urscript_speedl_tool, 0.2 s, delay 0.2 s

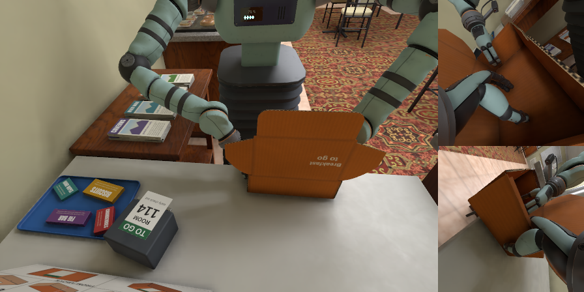R 54 519 455, -5 95 -31, 98 0 -17, 4, tips 12 37 103, 18 54 103, 4 55 103. L 215 529 455, -1 100 0, 100 1 9, 59, tips 14 -2 105, 17 -73 106, 4 -74 105. Base. Camera 1324, -4 66 75, 100 6 0

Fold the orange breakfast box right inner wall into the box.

speedl(in_tool([0.000, 0.000, -0.004, 0.00, -0.02, 0.03]), a=5) # right
rq_move(255) # right
set_thumb([-0.001, 0.007, 0.000]) # right
set_index([0.000, -0.005, -0.002]) # right
set_middle([0.000, -0.006, -0.001]) # right
speedl(in_tool([0.001, 0.002, -0.001, 0.00, 0.00, 0.00]), a=5) # left
rq_move(55) # left
set_thumb([0.000, 0.000, 0.000]) # left
set_index([0.000, 0.000, 0.000]) # left
set_middle([0.000, 0.000, 0.000]) # left
set_base([0.000, 0.000, 0.00])
